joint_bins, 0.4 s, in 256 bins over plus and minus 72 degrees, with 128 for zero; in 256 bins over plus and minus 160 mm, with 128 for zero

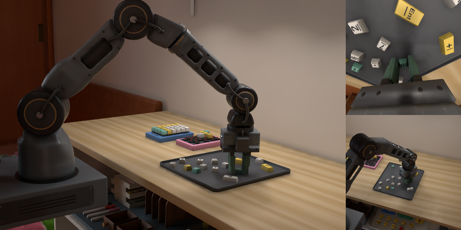R joints 29 38 93 0 49 -87, 495 -242 21, 0 0 -100, 85 -53 0, 24. Torso joints 375. Base. Camera -307 -1103 407, 55 81 -21, 83 -56 2

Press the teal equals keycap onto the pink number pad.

128 128 128 128 128 128 48 128 128 128 128
